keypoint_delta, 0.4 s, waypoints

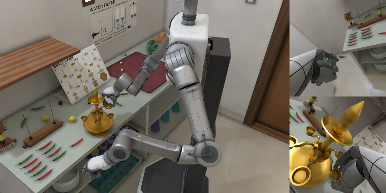R -191 1045 1308, 5 99 9, -93 2 38, 29, tips 15 29 134, 26 73 135, 7 74 135, -11 46 60. L -177 986 733, 0 100 0, 100 0 -3, 0, tips 27 -85 102, 31 -119 131, 6 -43 70, -11 -41 64. Base. Camera 1189, 1 60 80, 100 -2 0

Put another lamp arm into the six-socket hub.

R501504501486501503512501492t497506499i499497499m500497499r500500500 L500500500t500501501i500501500m501500499r500500501 B500500500
